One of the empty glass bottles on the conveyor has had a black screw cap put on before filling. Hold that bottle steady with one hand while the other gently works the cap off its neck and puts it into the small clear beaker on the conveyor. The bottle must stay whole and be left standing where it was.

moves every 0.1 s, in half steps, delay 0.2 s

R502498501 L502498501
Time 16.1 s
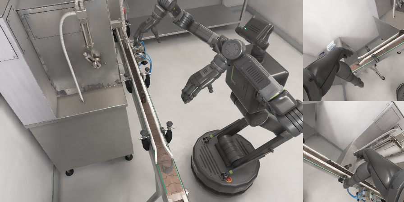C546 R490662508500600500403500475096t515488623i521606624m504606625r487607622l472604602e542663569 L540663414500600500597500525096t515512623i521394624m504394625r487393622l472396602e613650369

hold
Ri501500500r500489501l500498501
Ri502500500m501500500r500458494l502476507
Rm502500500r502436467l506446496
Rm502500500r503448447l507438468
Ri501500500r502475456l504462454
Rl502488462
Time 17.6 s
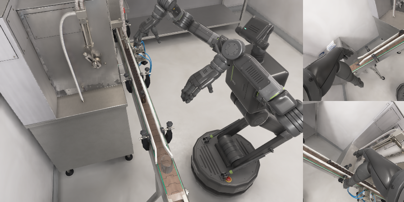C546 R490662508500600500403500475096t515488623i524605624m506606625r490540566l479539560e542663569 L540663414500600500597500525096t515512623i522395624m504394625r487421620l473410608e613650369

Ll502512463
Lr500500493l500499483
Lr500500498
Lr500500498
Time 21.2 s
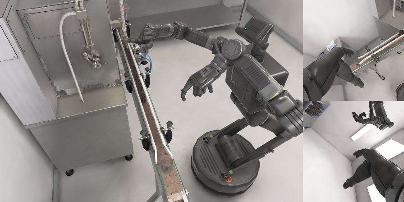C546 R473637470421486440559457432096t515488623i524605624m506606625r490540566l479539560e537680574 L540663414500600500597500525096t515512623i524395624m506394625r490460566l479461560e613650369

R477526505444496365500
R482544502448498367500
R485556501451504370500
R489566500458512379500e503488497
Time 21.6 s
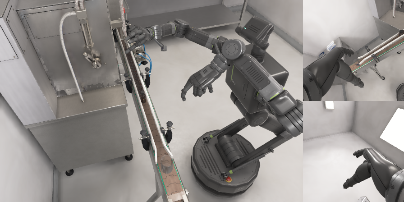C546 R469644470430530436501410456096t515488623i524605624m506606625r490540566l479539560e538678575 L540663414500600500597500525096t515512623i524395624m506394625r490460566l479461560e613650369

R490572503471520396500
R492568506490526420500
R492560510508528441500e494490481
R493556514522526457500e490490473
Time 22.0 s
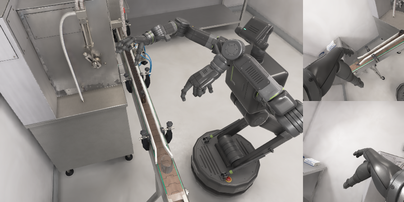C546 R467661470458562434430432480096t515488623i524605624m506606625r490540566l479539560e538676573 L540663414500600500597500525096t515512623i524395624m506394625r490460566l479461560e612650369

R496552518529522466500e487498470
R500550519534518472500e489496471
R505546521535514474500e488496468
R512540521534512476500e491494471
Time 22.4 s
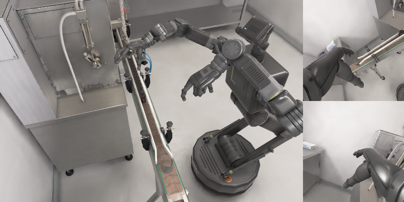C546 R466672474465581452414452481096t515488623i524605624m506606625r490540566l479539560e536675568 L540663414500600500597500525096t515512623i524395624m506394625r490460566l479461560e613650369

R519538519532508475500e491496471
R523534519530506477500e492496474
R525528520527504478500e494496476
R527526518526502480500e495496479
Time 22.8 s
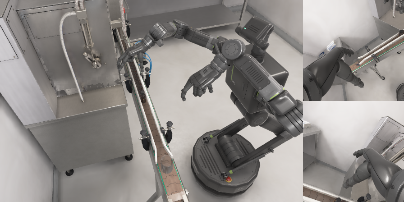C546 R469680479478594473407472478096t515488623i524605624m506606625r490540566l479539560e535674563 L540663414500600500597500525096t515512623i524395624m506394625r490460566l479461560e613650369

R526520518523502483500e497496484
R526514516521500484500e494500481
R525512513518500485500
R521510512515500486500
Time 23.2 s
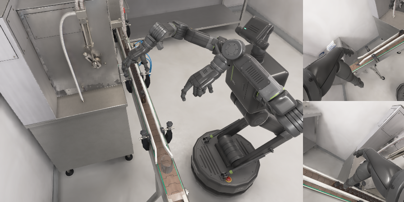C546 R475685483490599489404488476096t515488623i524605624m506606625r490540566l479539560e534674559 L540663414500600500597500525096t515512623i524395624m506394625r490460566l479461560e613650369

R517508511512500490500
R514504507510498491500
R511502506
R507500505503500497500
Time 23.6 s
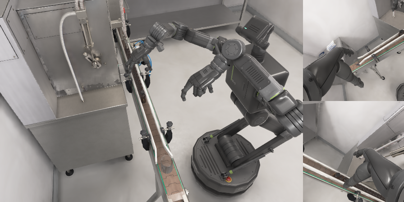C546 R479688485499600499403498475096t515488623i524605624m506606625r490540566l479539560e533673557 L540663414500600500597500525096t515512623i524395624m506394625r490460566l479461560e613650369

hold
hold
R502498501
hold
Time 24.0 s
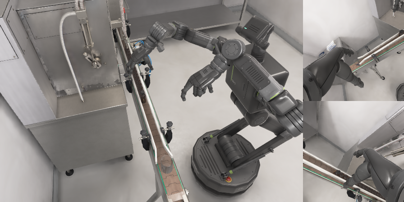C546 R479688485500600500403500475096t515488623i524605624m506606625r490540566l479539560e534673557 L540663414500600500597500525096t515512623i524395624m506394625r490460566l479461560e613650369

hold
hold
hold
R503496503
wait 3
R504502501t500503501i500494501m500497500 L493508508504500501500t500497501i500506501m500503500
R504510501t500509501i500488501m500491500 L479520516509500503500t500491501i500512501m500509500
R502520501t500512501i500486501m500488500 L463536527518500504500t500488501i500513501m500512500
R502526501t500512500i500489500m500488500 L449548537523500506500t500488500i500505500m500512500
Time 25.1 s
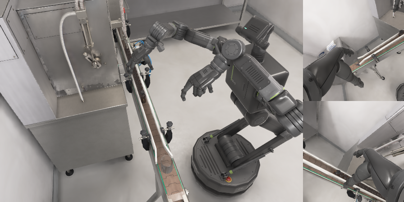C546 R480688486500600500403500475096t515489623i524602625m506605625r490540566l479539560e533673558 L539664415500600502597500525096t515511623i524398625m506395625r490460566l479461560e612651369

R502530501t500510500i500496500m500489500 L442558543525500507500t500496500i500503500m500505500
R502532501t500505500i500497500m500495500 L439562546527500508500t500497500i500502500
R502532501t500503500i500499500m501500500 L438562548529500508500i500502500m500501500
R504532501t500507500i500496500m500499500r500500499l500500499 L440562549529500508500
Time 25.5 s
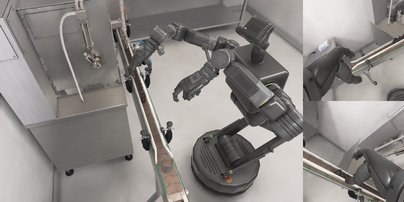C546 R480694486500600500403500475071t515504624i524589626m506590625r490540566l479539560e533676559 L528674423496598517597499525076t515499624i524408626m506408625r490460566l479461560e605657368

R504532501t500501500i500499500m500498500r500501500l501500500 L440562549529500508500
R502532501t500505500i500498500m500497500r500500499 L439564551529500508500e465536502
R502532501t500498500i500501500m500499500r500500501 L441564551527498508500
R501532503 L441564551527498508500
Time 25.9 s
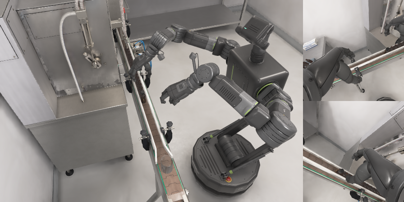C546 R480701486500600500403500475065t515508624i524587626m506588625r490540566l479539559e532680561 L515687433491592537597499525074t515498624i524409626m506408625r490460566l479461560e597665368

R503532503 L443564552529500508500
R502534501 L443564552528500510500
R503532499t500499500r500500499 L447564553528500510500
R502532501 L448564556529498508500
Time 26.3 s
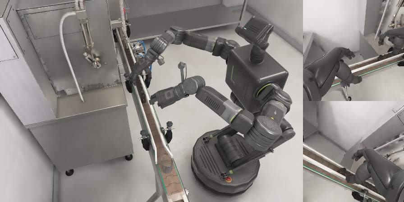C546 R480708486500600500403500475066t515507624i524587626m506588625r490540567l479539560e532684562 L502701444487583554597499525074t515498624i524409626m506408625r490460566l479461560e588674370

R502526501 L451566559527498508500
R504522501 L452566562527500508500
R502514501 L463556557525500507500
R502508501 L475544546521498507500
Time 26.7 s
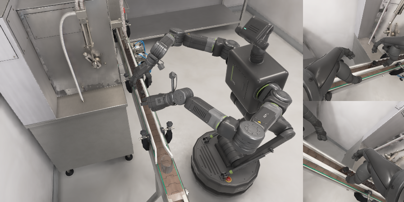C546 R480715486500600500403500475066t515506624i524587626m506588625r490540566l479539560e532687563 L491714457482570569597500525074t515498624i524409626m506408625r490460566l479461560e579685375

L486528533515498505500
L494518521509500503500
hold
L501500503
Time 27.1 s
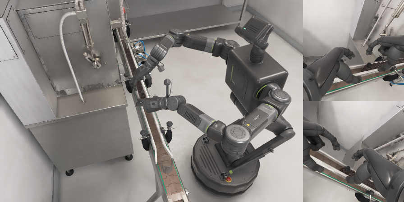C546 R480717486500600500403500475066t515506624i524587626m506588625r490540566l479539560e532688564 L486722466480559578597500525074t515498624i524409626m506408625r490460566l479461560e575694378

hold
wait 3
R503498499 L504496499
hold
hold
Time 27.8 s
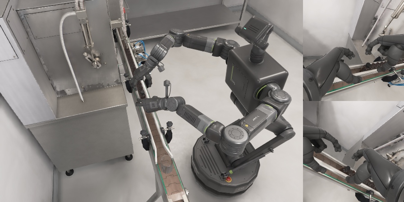C546 R480716486500600500403500475066t515506624i524587626m506588625r490540566l479539560e532688564 L486723466480559578597500525074t515498624i524409626m506408625r490460566l479461560e575694378

hold
R502504501t500506500i500495500m500494500
R500514500t500511500i500490500m500489500
R500526500t500512500i500489500m500488500
R500534500t500511500i500488500m500488500
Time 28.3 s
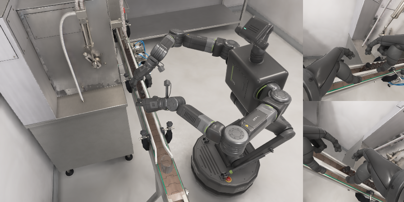C546 R480718486500600500403500475057t515511624i524583626m506582625r490540566l479539560e532689564 L486722466480559578597500525074t515498624i524409626m506408625r490460566l479461560e575694378

R502534501t500510500i500488500m500488500
R502530501t500509500i500487500m500488500
R502520501t500510500m500492500
R503512499t500509500i500494500m500494500
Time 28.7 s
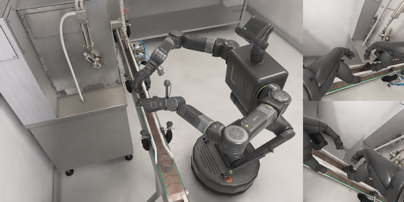C546 R479724486500600500403500475032t515523625i524570626m506569626r490540566l479539560e532693565 L486722466480559578597500525074t515498624i524409626m506408625r490460566l479461560e575694378

R503504499t500503499i500496499m500497499
Rt501514495i499491497m500491496r500501498l500501498
Rt502524491i498486495m499486494r500500497l500500497
Rt502520493i498490497m499489496r500500497
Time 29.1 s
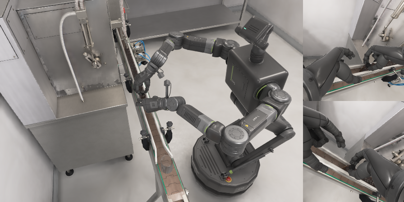C546 R479727486500600500403500475017t515530624i524561625m506563625r490540566l479539560e532693565 L486722466480559578597500525074t515498624i524409626m506408625r490460566l479461560e575694378

Rt501518494r500500497l501500497
Rt501517494i499493497r500500497 L501498504t500495500i500504500m500505500
R502492501t501515495i499493497m500491496r500500497l501501498e500494500 L499502510
R502488501t501514496i499494498m500492497r500500497l500500498e500488500 L497508520t500495500i500504500m500505500e488500517
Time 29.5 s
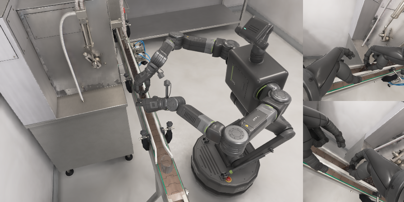C546 R479727486500600500403500475014t516532624i523559625m505561625r490540562l479539556e532693565 L486722466480559578597500525074t515498624i524409626m506409625r490460566l479461560e575694378

R502480501t500512496l500500498 L494512530t500495500i500504500m501505500
R504476499r500501497l500500498 L492512540t500495500i500504500m501505500
R504476499t500511496i499494498l500501498 L491518543t500495500i500504500m500505500
R503478499t500511497i499495499m500493498 L490514545t500496500i500504500m500505500
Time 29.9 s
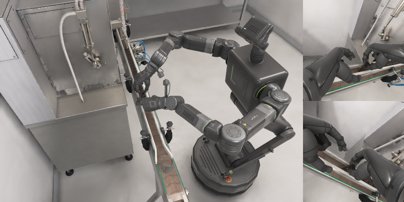C546 R479724486500600500403500475014t516531624i523559625m505561625r490540559l479540553e532691565 L484724471480559578597500525061t515491624i524415626m506415625r490460566l479461560e571695383

R502480501r500501499 L490512545t500496500i500505500m500505500
R504484501m500493497l500501499 L491508543t500496500i500505500m500505500
R504488499 L493506538t500496500i500505500m500505500
Rt500510497m501494497r499501499 L496502528t500496500i500505500m500505500
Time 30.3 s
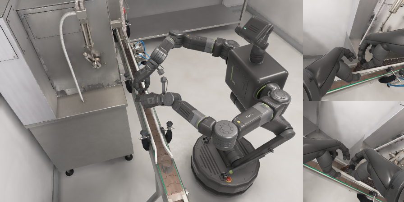C546 R479721486500600500403500475014t515531624i523559625m505561626r490541557l479541552e532690564 L482728480480559578597500525050t515486624i524420626m506422625r490460566l479461560e567698390

R503494499i499496498 L498500516t500496500i500505500m500505500
R503496499r499501499 L500498506t500496500i500506500m500505500
Rt500512496r500501499 L501498503t500496500i500506500m500505500
Rt500515495i499494498m499492497 Lt500496500i500506500m500501500
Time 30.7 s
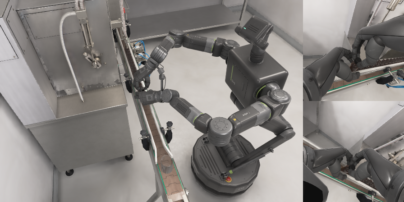C546 R479720486500600500403500475015t515530624i523559625m507561625r490542556l478541551e532689564 L480729486480559578597500525040t515481624i524426626m506428625r490460566l479461560e565699393

Rt500518494i499492498m499491496 Lt500496500i500506500
Rt501518494i499492497m499490496 Lt500496500i500501500m500499500
Rt501519494i499491497m500489496 Lt500496500
Ri499492497 Lt500496500
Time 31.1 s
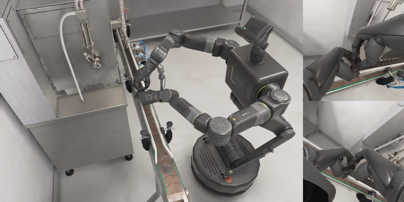C546 R479720486500600500403500475014t515531624i523558625m506561625r490543556l478541551e532689564 L480729486480559578597500525032t515477624i524431626m506429626r490460566l479461560e565699394

Rt501518494 Lt500496500
Rt500514496i498495499m499491497 Lt499496500
Rt500511497i498496499m499492497 Lt500494499i499506499m500504499
Lt502480493i498513496m499512496r500499498l500500498
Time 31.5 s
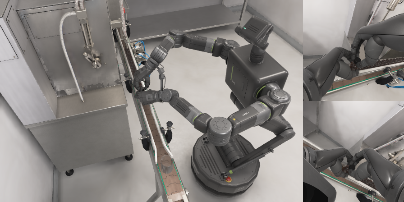C546 R479720486500600500403500475014t515531624i524558625m507561625r490543556l478541551e532689564 L480729486480559578597500525029t516473625i524430626m506428626r490460566l479461560e565699394

Rt500508498i500497499m500494497 Lt504467486i498520494m499518493r500500497l500500497
Ri500497499 Lt504464483i498521493m499519492r500500497l501500497
Rt501508498 Lt504464483r500500497l501499497
Rt501510498 Lm500519493r500500497
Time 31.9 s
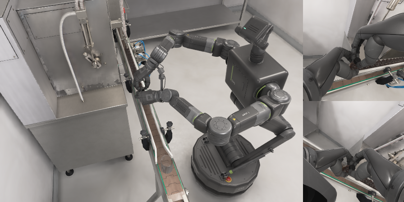C546 R479720486500600500403500475015t514530624i524558625m506561625r490543556l478541551e532689564 L480729486480559578597500525024t515471624i524433625m506430625r490460564l479461558e565699394

Li496520493r500500497l500500498
Rt501512497i499496499 Lm499519493r500500497l500500498
Rt501511497
Rt501509497i499497499 Lr500499497l500499498
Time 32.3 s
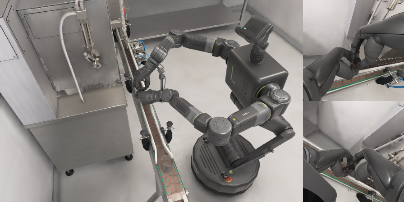C546 R480720486500600500403500475015t515530624i524558625m506561625r490543556l478541551e532689564 L480729486480559578597500525024t515470624i524433625m507430625r490460560l479460554e565699394

Rt501508498m500494498
Rt501511496i499495498m500493497r500500501
R506498500500496500500t502523492i498489496m499487495l500500501 Lr500499499l500499498
R508498501500492500500t504535484i497483493m498481491
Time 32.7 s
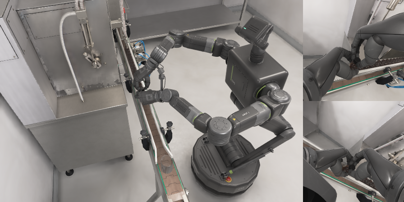C546 R479720486500600500403500475015t515531624i524558625m507561625r490543556l478541551e532689564 L480729486480559578597500525024t515470624i523433625m506430625r490459557l478459552e565699394

R510496501500490500500t504535483m498480490
R509496503500490500500t504535483i496482492m500479489 Lr499499499
R509496503500490500500t504533484r500501499l500500499
R508496503500492500500t504531485m506478488
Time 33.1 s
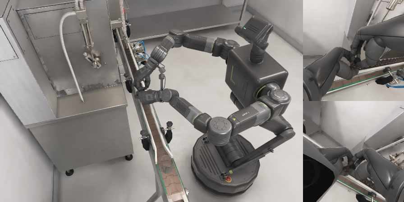C546 R481720486500600500405500469008t515535623i525556624m499560625r490543557l478541552e532690566 L480729486480559578597500525024t515471624i523433625m506430625r490458557l478458551e565699394

R510498501500492500500
R510498501500490500500
R510498501
Lt507463483r500499500
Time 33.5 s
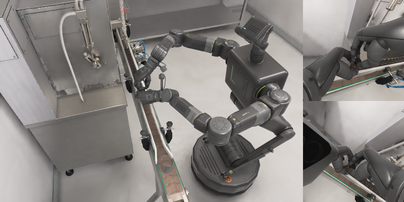C546 R481720486499600499407499463010t516535623i524556625m503562626r490543556l478541551e533691567 L480729486480559578597500525024t514471624i523434625m506430625r489458556l478458551e565699394

hold
hold
R508498501501484498500t501531485i495482492m502476487
R508498501501472498500
R508498501501478498500m502477488
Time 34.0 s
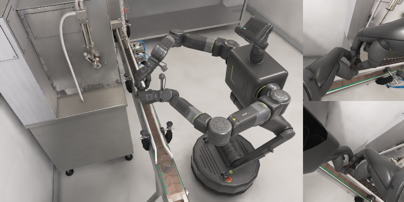C546 R481720486499600499408499461010t516535623i524557625m503562626r490543556l478541551e533691568 L480729486480559578597501525024t514472624i523435625m506431624r490457556l478458551e565699394

R508498501501490498500
hold
Rt499531485m501476487
hold
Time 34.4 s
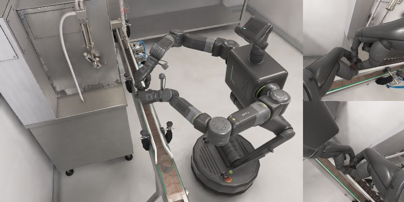C546 R482720486499600499414499449009t517535623i519557625m504562626r490543556l478541551e534692569 L480729486480559578597501525024t513472624i523435625m506431624r490457556l478458551e565699394

R508498503503492499500
R510498501503476499500t498530486 Lt508462482m499517494
R508498501501472498500
Rt496529486m501475487
hold
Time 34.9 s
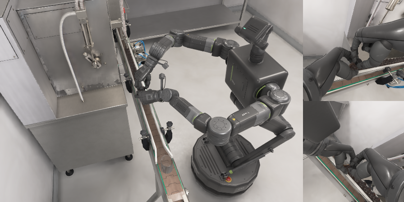C546 R482720486499600500419499441009t517536623i518557625m503562626r490543556l478541551e534693570 L480729486479559578597501525024t514472624i523435625m506431624r490457556l478458551e565699394

hold
R508498503503490499500t495529486i502483492m498477488
R509498503503482499500
R508500503501484498500
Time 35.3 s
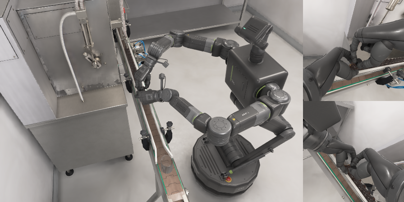C546 R482720486500600499422499438008t517536623i518556624m508562626r490543556l478541551e534693570 L480729486479559578597501525024t514472624i523435625m506431624r490457556l478458551e565699394

Rt496524488i500495498m500473485
hold
Lm500516495
hold
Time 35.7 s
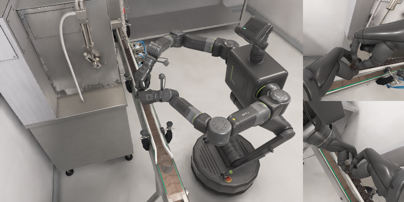C546 R482720486500600499428499431001t515538622i521544620m504564626r490543556l478541551e534694571 L480729486479559578597501525024t515472624i523434625m505431624r490457556l478458551e564699394

Rt498513495i499498499m500485494
Rt500501500i500499500m500500501
R505500498t500499500i500501500m500501500e499492497
R504500495502500501500i500502500m500500499e498492495
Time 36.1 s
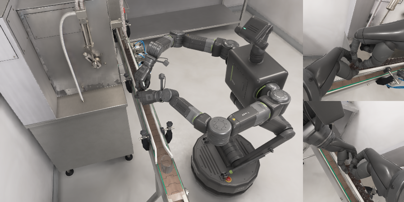C546 R482720486500600499428499431003t514537623i521545620m505565626r490543556l478541551e534694571 L480729486479559578597501525024t515472624i523434625m506431624r490457556l478458551e565699394

R502500494t500499500i500503500m500499499
R501498496t501498499i500503500m500500499
R501498498501504498500t501491500i502516503m501505498r500498503l501499503
R501498498500508500500t501489501i502521504m501507498r500499503
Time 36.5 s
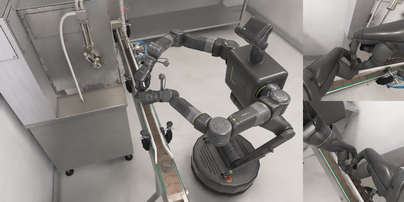C546 R482720485500600500428500431008t514535623i521547620m505569627r490543556l478541551e534693570 L480729486480559578597500525024t515471624i523434625m506431625r490457556l478458551e564700393

R500498500500516500500t500490501i502527504m502507498r500498506l501498506
R500498500500524500500t500494501i501522503r500499504
R498498499500530500500i500507502
R497498501500532500500i500498501r500500502l500500503
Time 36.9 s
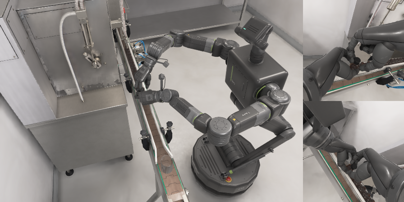C546 R482720485500600500422500437033t515525624i524571624m506574624r490541561l479540555e534692570 L480729486480559578597500525024t516471624i523433625m506431625r490457556l478458551e565700393

R496496501500534500500i500496500m500500501r500500502l500500502
R497498501500534500500i500497500m500499501
R497498501502532501500i500499500m500498501r500500502l501500501
R499498502502528501500m500496500
